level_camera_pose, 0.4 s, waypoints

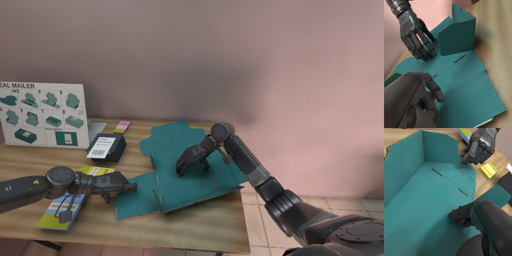R 11 597 380, -3 100 1, -97 -3 -25, 96, tips 15 -10 122, 21 106 124, 4 105 125, -13 107 122, -28 104 102. L -248 605 275, 18 98 7, -91 19 -37, 30, tips 16 -16 107, 16 -78 107, 6 -44 75, -10 -40 66, -21 -39 60. Base. Camera 613, 0 68 73, 100 -1 0
R503649345497600501403497475096t500500500i500500500m500500500r500500500l500500500 L438651319518598507409519463030t500500500i500500500m500500500r500500500l500500500 B500500500

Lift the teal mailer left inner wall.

R503652345500600500403500475096t499502501m498501501 L440650319522597509410524464015t499495496i499500500l501500500
